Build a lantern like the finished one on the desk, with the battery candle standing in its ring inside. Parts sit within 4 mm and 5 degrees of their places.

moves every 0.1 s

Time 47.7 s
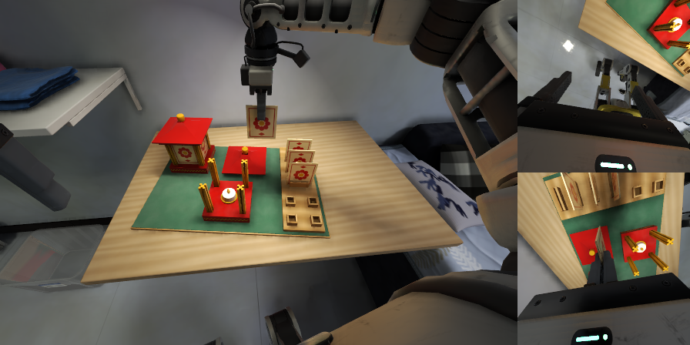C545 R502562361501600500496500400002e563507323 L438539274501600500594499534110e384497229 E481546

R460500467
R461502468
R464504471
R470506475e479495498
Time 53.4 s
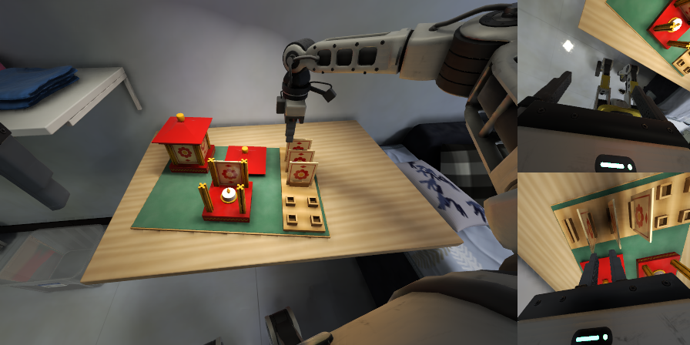C547 R525587368500600500495500400020e576519318 L436541271501600500594499534110e381500225 E481546

R526503515
R515502509
R506501504
hold
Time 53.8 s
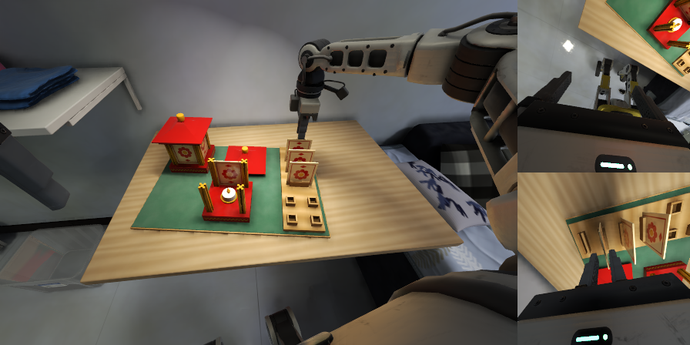C547 R533588372500600500495500400020e578521317 L436541271501600500594499534110e381500225 E481546

hold
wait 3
R499500499
hold
hold
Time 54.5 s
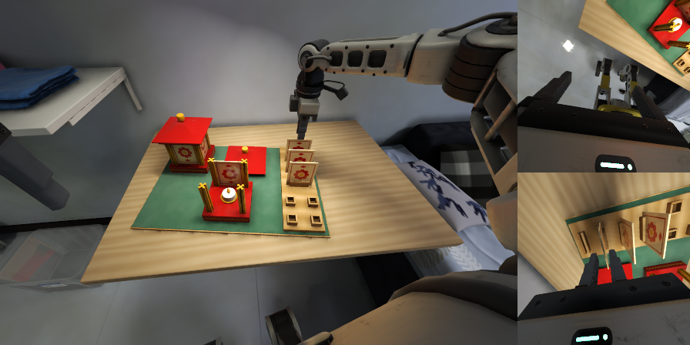C547 R533588372500600500495500400020e578521317 L436541271501600500594499534110e381500225 E481546

hold
R500506500
R500513500500499500497
R501520500
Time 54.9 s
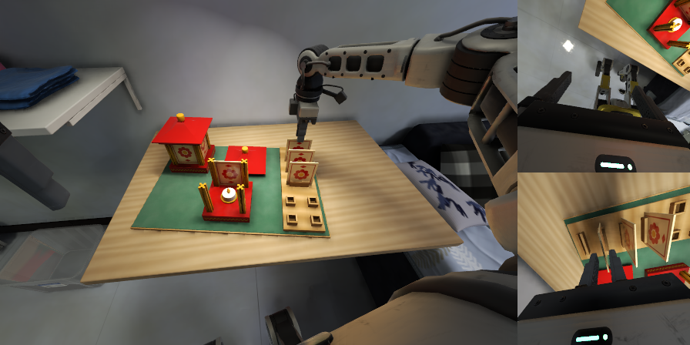C547 R533590372500600500496500400020e578522318 L436541271501600500594499534110e381500225 E481546

R501524500e497506502
R500521500
R499514500
R500507500
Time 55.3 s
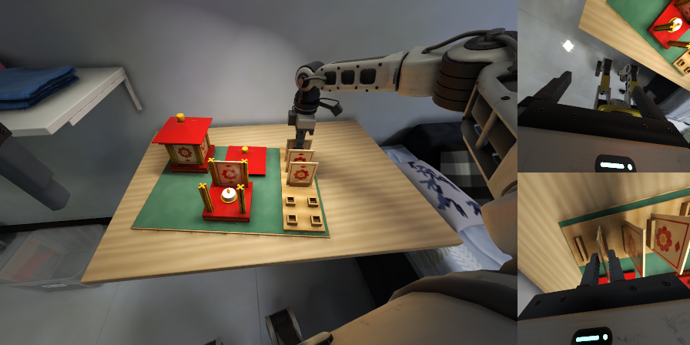C545 R535596375500600500496500400017e580522322 L439538274501600500594499534110e384497229 E481546

hold
R500500500
R500500500500500500483
hold
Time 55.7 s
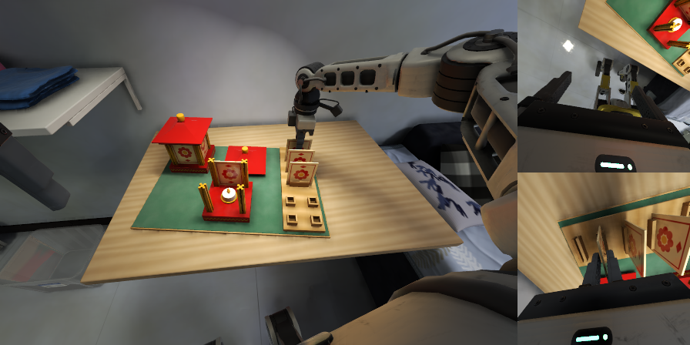C545 R535597375500600500496500400002e580522322 L438538274501600500594499534110e384497229 E481546

hold
hold
hold
hold
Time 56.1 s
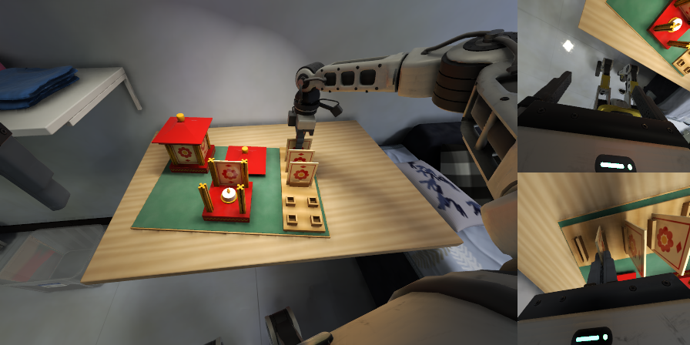C545 R535597375500600500496500400002e580522322 L438538274501600500594499534110e384497229 E481546

R500490500
R499480499
R495468497
R491460492
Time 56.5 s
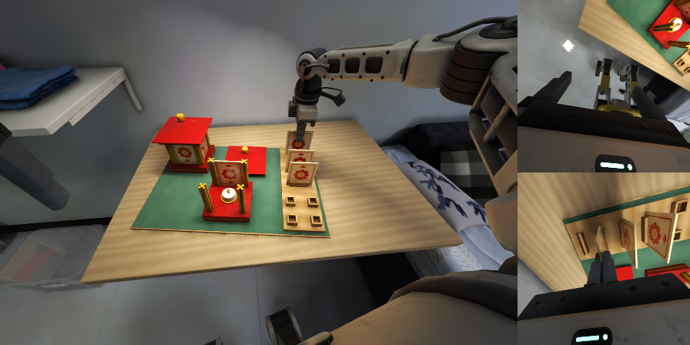C545 R535589375500600500496500400002e581519321 L438538274501600500594499534110e384497229 E481546

R484457484
R478460478
R473465473
R469470470
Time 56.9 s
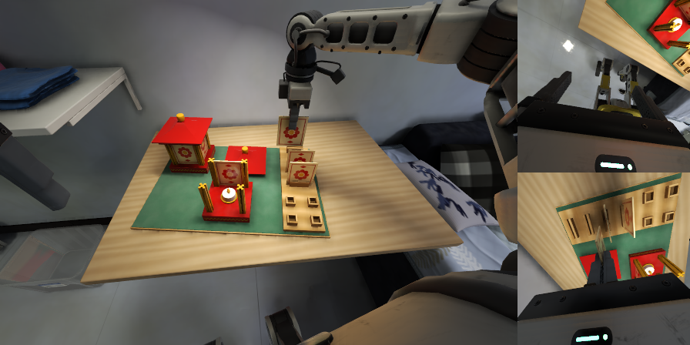C545 R524570364500600500496500400002e581511320 L438538274501600500594499534110e384497229 E481546

R466476467e490484499
R464482466e487484499
R463488464e484485500
R463492464
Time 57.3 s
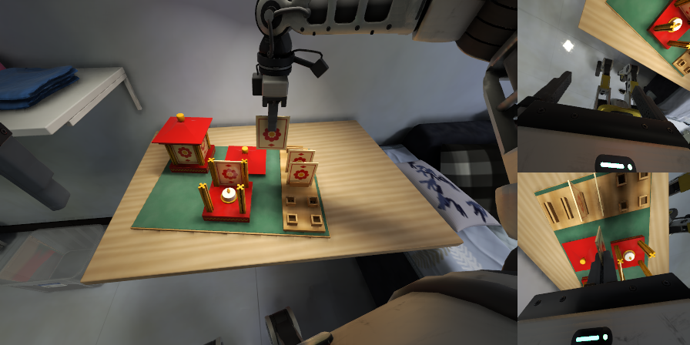C545 R509563349501600500496500400002e575504319 L438538274501600500594499534110e384497229 E481546

R462495463
R461498463
R462500463
R463502463
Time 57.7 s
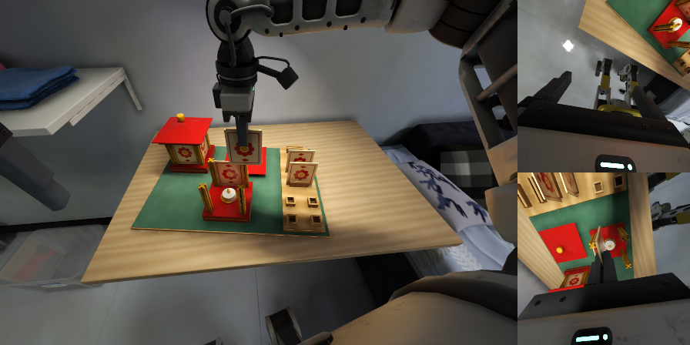C545 R494562335501600500496500400002e564501320 L438539274501600500594499534110e384497229 E481546

R466504467
R470505472e473495499
R480507480
R488507488
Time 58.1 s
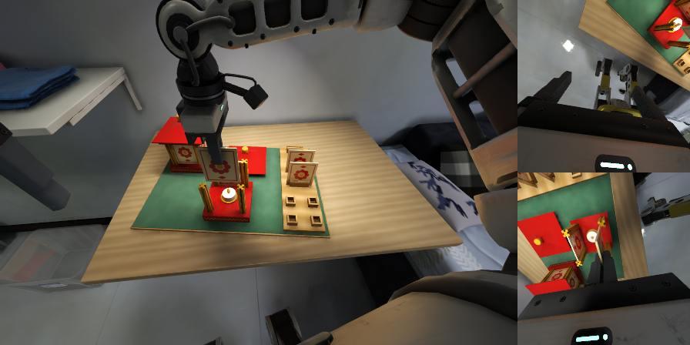C545 R481565322501600500496500400002e553499320 L439539274501600500594499534110e384497229 E481546

R495505495
hold
hold
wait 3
R501500501
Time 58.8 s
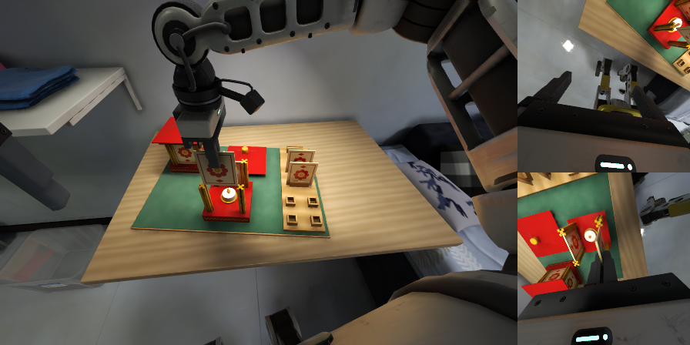C545 R480565322500600500496500400002e552499320 L438538274501600500594499534110e384497229 E481546

hold
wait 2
R499501500500501500500
R499503499
R500504499
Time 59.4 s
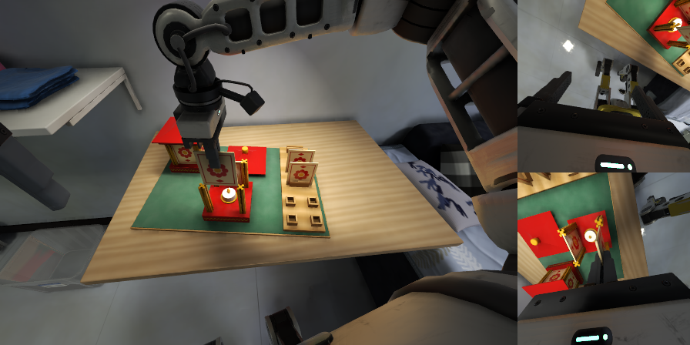C545 R480566322500600500495500400002e552500321 L438538274501600500594499534110e384497229 E481546

R500505500
R500508500
R500512500
R500518500
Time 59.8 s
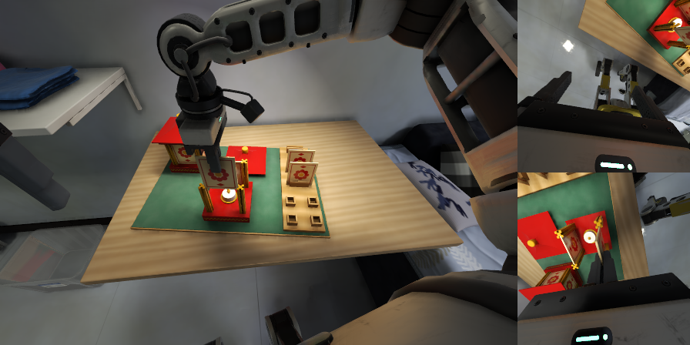C545 R480570322500600500495500400002e551501321 L438538274501600500594499534110e384497229 E481546

R500523500500500501500
R500528500
R500529500
R500528500
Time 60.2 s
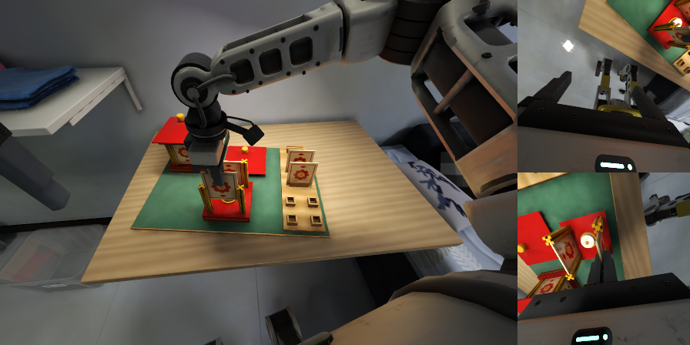C545 R480581322500600500495500400002e550507323 L438538274501600500594499534110e384497229 E481546

R500526500
R500522500
R500517500e496505501
R500511500
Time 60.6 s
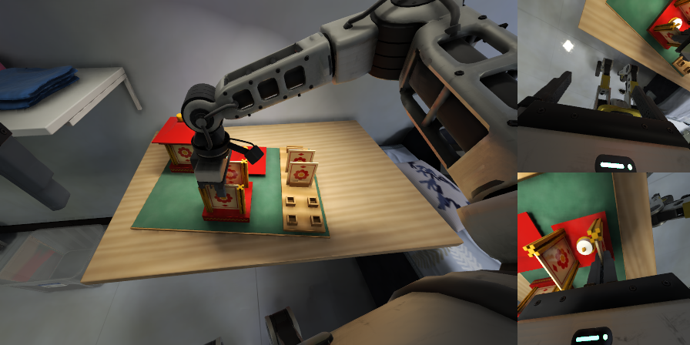C545 R480590321500600500495500400002e548511324 L438538274501600500594499534110e384497229 E481546

R500507500
hold
hold
hold
R500500500500500500515
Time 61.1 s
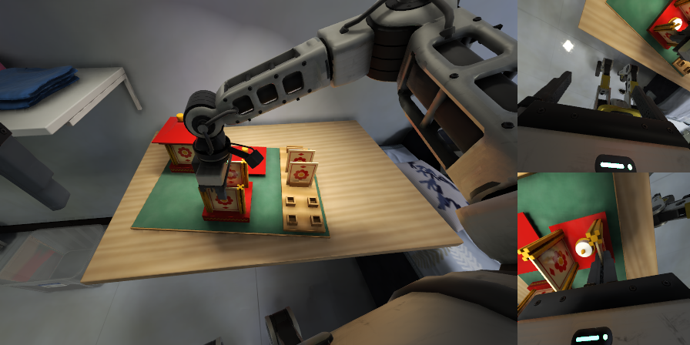C545 R480592322500600500495500400002e548511324 L438538274501600500594499534110e384497229 E481546

hold
hold
hold
R500495500
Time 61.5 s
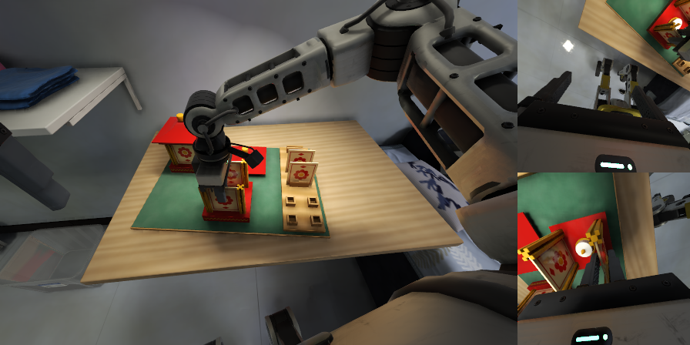C545 R480592322500600500495500400017e548511324 L438538274501600500594499534110e384497229 E481546

R500486500
R501478500
R501474501
R508477506
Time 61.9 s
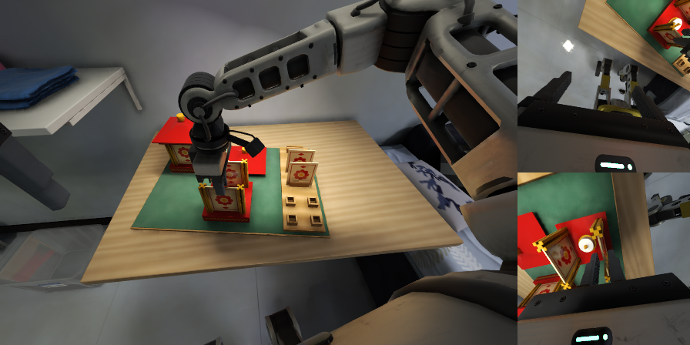C545 R481584322500600500495500400017e550508323 L439538274501600500594499534110e384497229 E481546

R519483514
R531492522
R538498528
R542502531500500499503
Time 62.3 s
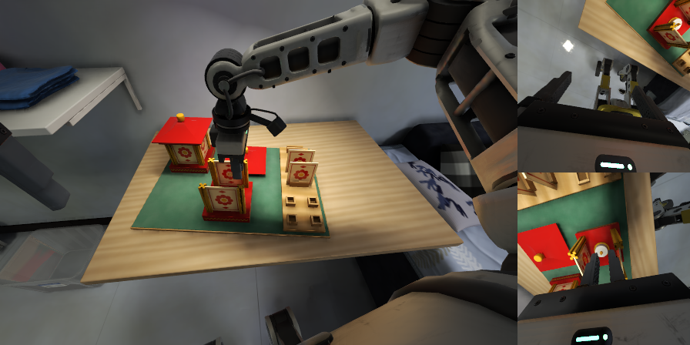C545 R493580330499600500495500400017e562507323 L438538274501600500594499534110e384497229 E481546

R543504532e535504495
R543505532e533505494
R543505532e532507493
R543506531e530508492
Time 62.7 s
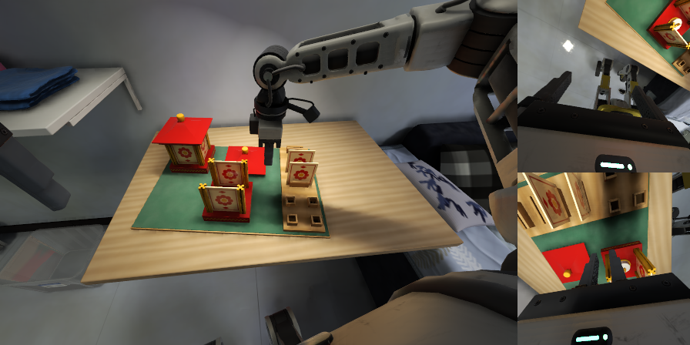C545 R511582344500600500495500400020e577510321 L439539274501600500594499534110e384497229 E481546

R543506531e526508492
R541505529e521508493
R537505527e517508494
R530504523e513507495
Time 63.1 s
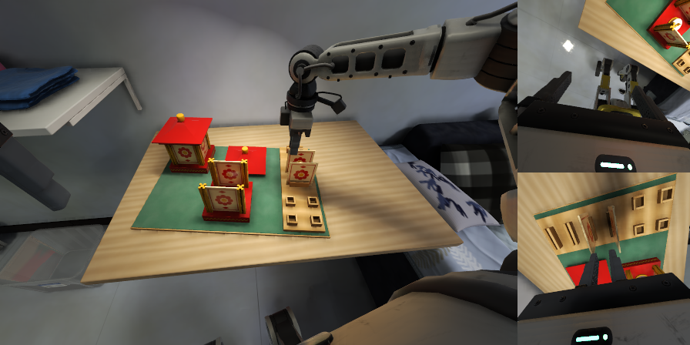C545 R529584357500600500495500400020e587513317 L438539274501600500594499534110e384497229 E481546

R521503516e508505497
R512502509e504501498
R505500504
hold
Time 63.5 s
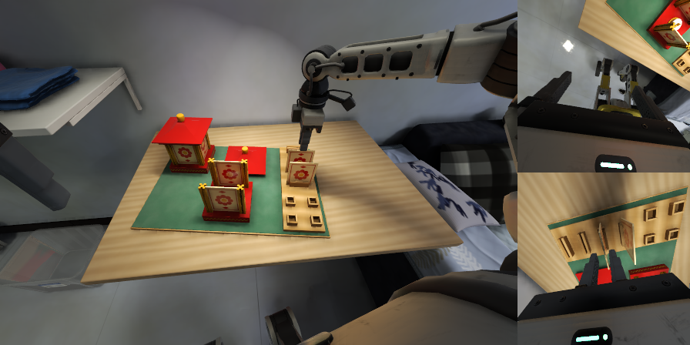C545 R535585362500600500495500400020e589515317 L438539274501600500594499534110e384497229 E481546

hold
hold
hold
R500507500
R500514499500500500497
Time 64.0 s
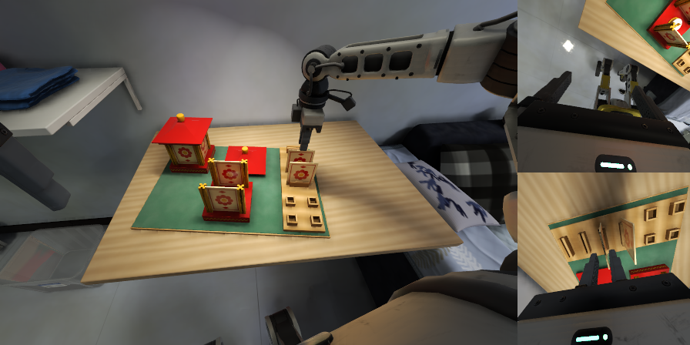C545 R535586362500600500495500400020e589515317 L438539274501600500594499534110e384497229 E481546

R500521499
R500524500
R500521501
R500514500
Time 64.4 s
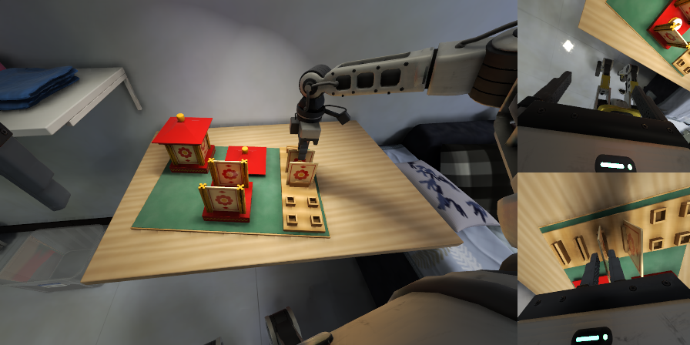C545 R535595362500600500495500400017e588519318 L439539274501600500594499534110e384497229 E481546

R500506500
R500502500
hold
R500500500500499500483
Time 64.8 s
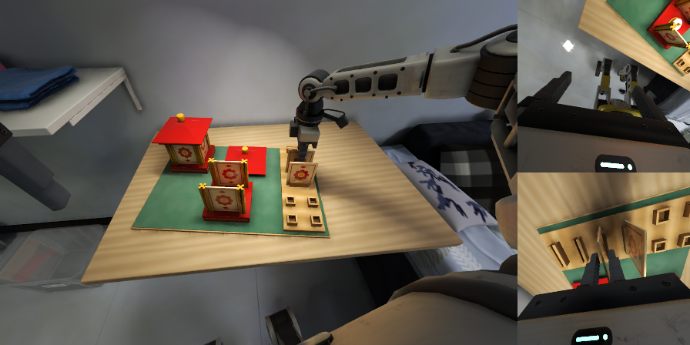C545 R535597362500600500495500400017e588519318 L438539274501600500594499534110e384497229 E481546

hold
hold
hold
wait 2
R500491500
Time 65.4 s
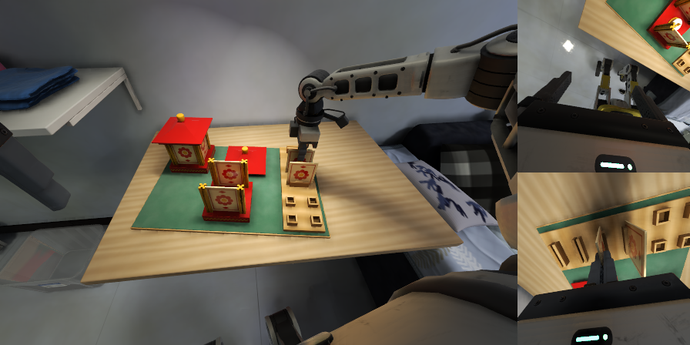C545 R535597362500600500496500400002e588519318 L438539274501600500594499534110e384497229 E481546

R499481499
R497477498500497500500
R495479497500492500500
R490482493500487500500
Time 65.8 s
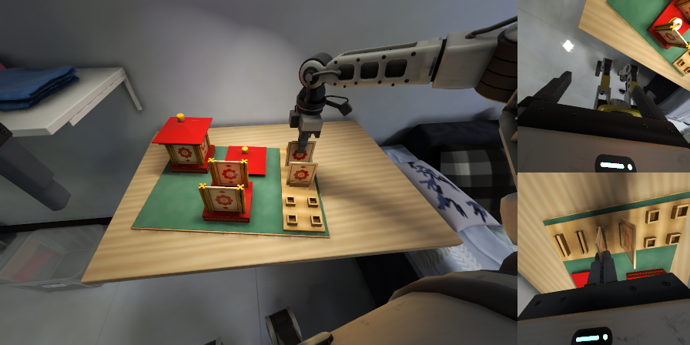C545 R533587361500600500504500400002e589516317 L438539274501600500594499534110e384497229 E481546

R486484490500483500500
R483487489500481500500e494491501
R483488488499481500500
R482488488499482500500
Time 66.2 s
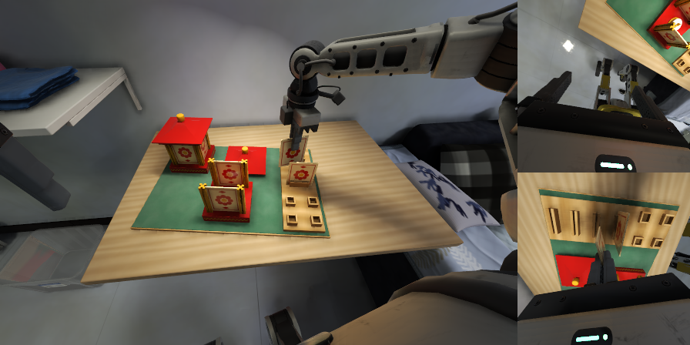C545 R526581356500600500531500405002e586513318 L438539274501600500594499534110e384497229 E481546

R482489488500482500500
R482489488500481500500
R483489488500481500500
R482489488500482501500
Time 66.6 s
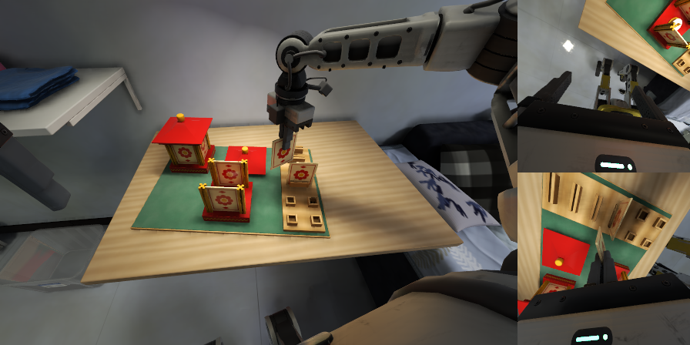C545 R519577350500600500556500417002e583511319 L439539274501600500594499534110e384497229 E481546

R482490488500482501500
R482490488500481500500
R482490487500481500500
R482490487500481500500e487492502
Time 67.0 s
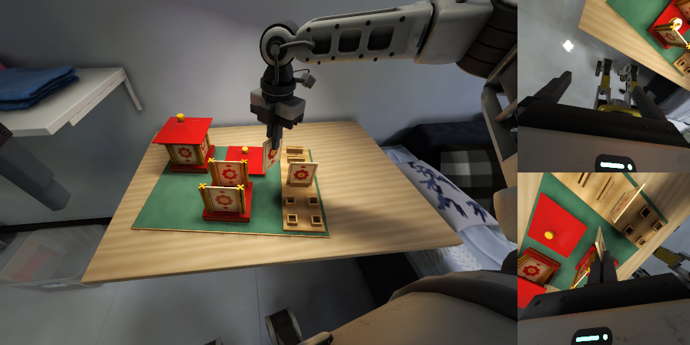C545 R511572345500600500577500437002e579509320 L438539274501600500594499534110e384497229 E481546

R482490488500482500500
R482491488500482500500
R481491487500482500500
R482491487500481500500
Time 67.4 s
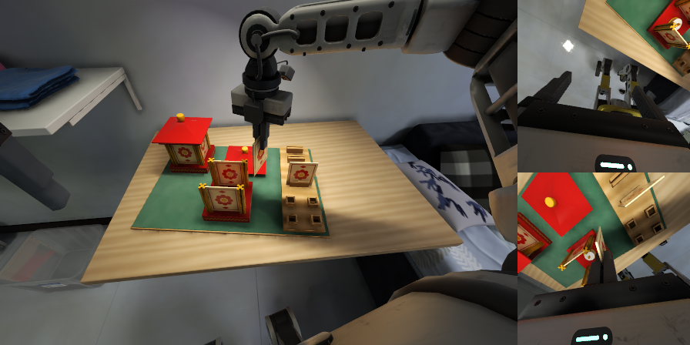C545 R503568339500600500592500460002e573506321 L438538274501600500594499534110e384497229 E481546

R482491487500481500500
R481492487499482500500
R481494488499482500500
R484497490500484500500
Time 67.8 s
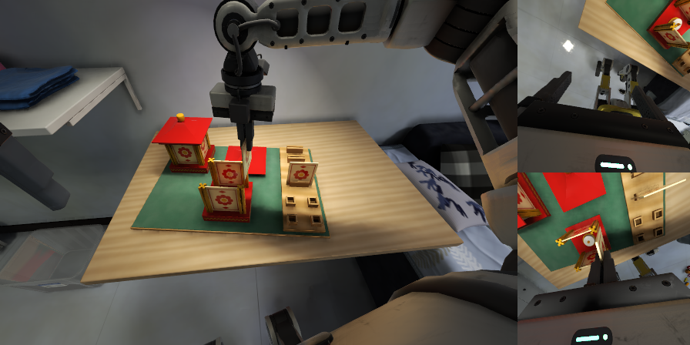C545 R495565334500600499599500487002e567505322 L438538274501600500594499534110e384497229 E481546

R488501492500488500500
R494502495500493500500
hold
R500500500
hold
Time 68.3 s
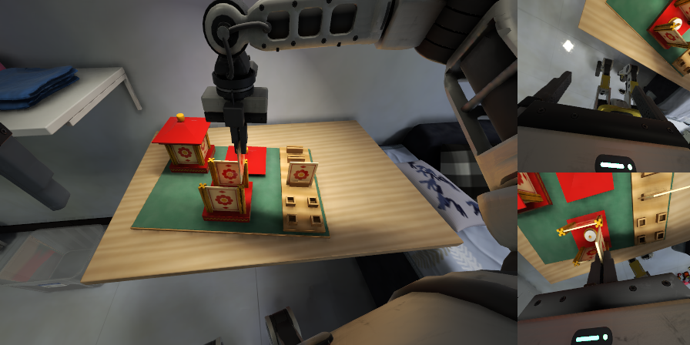C545 R493565332500600500600500496002e564506322 L438538274501600500594499534110e384497229 E481546

hold
R500501500
R500503500
R500505500501500500500
R500506500
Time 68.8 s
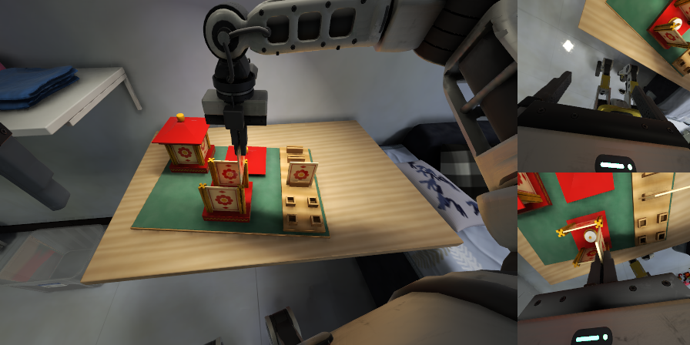C545 R492567332500600500600500496002e564506322 L438538274501600500594499534110e384497229 E481546

R500508500
R500512500e500502501
R500518500e498505502
R500523500e498509503
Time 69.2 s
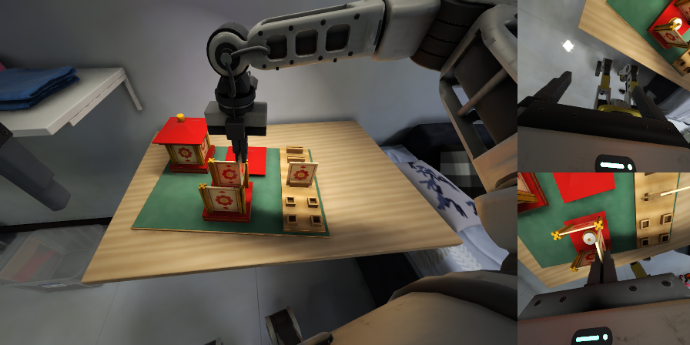C545 R492574332500600500600500496002e563508323 L438539274501600500594499534110e384497229 E481546

R500527500e498511503
R500528500
R500528500
R500526500
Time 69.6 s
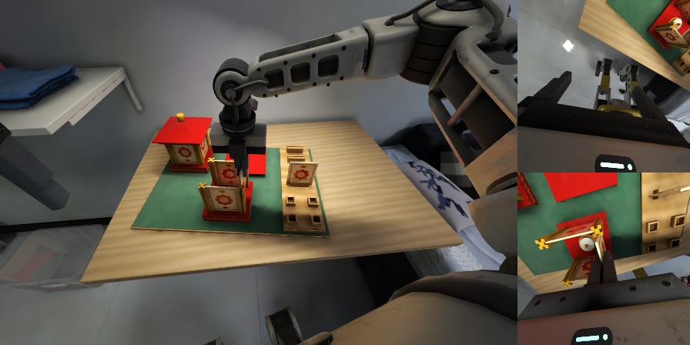C547 R490588329500600500600500495002e560516321 L436541271501600500594499534110e381500225 E481546

R500522500
R500517500
R500512500
R500507500
